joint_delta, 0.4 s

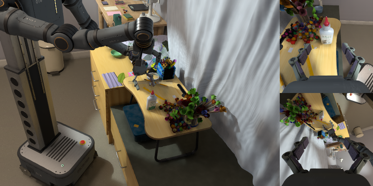R joints 73 -13 39 29 -113 -78, 627 24 463, -16 48 -86, -97 -23 5, 106. L joints 1 26 68 93 -45 -88, 547 285 105, 67 -55 -50, -63 -78 0, 95. Torso joints 818. Camera 1003 -860 1049, -31 71 -63, 90 44 6

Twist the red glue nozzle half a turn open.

R501501497500502499500 L438558568558508512500
